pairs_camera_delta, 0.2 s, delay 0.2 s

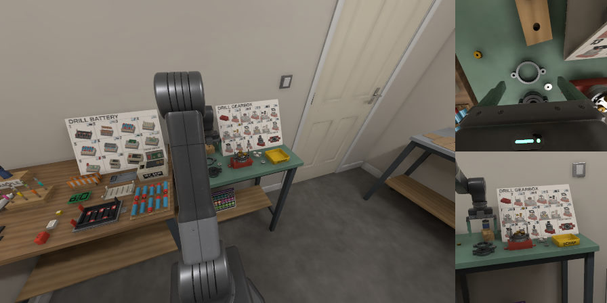R -103 5 841, 0 80 60, 95 -18 24, 110. Base. Camera 1427, 0 -80 -59

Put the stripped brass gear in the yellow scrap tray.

position x=+77 y=-48 z=-51 rotation rx=+0.0 ry=+22.6 rz=+16.8 grip=-66
